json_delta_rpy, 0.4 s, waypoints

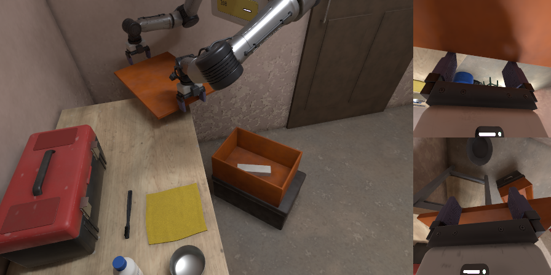R 291 -524 975, -1 -6 -100, -100 6 0, 94. L 320 -24 967, 1 6 -100, -100 6 0, 92. Base. Camera 808 709 1629, -42 -57 -71, -76 65 -6

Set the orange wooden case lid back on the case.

{"right": {"position": {"x": -0.6, "y": 16.2, "z": -1.0}, "rotation": {"roll": 2.7, "pitch": -0.1, "yaw": 0.3}}, "left": {"position": {"x": -3.8, "y": -14.8, "z": 5.6}, "rotation": {"roll": -3.0, "pitch": 0.4, "yaw": 0.3}}, "base": {"forward": -54.6, "left": 30.9, "turn_left": 2.5}}
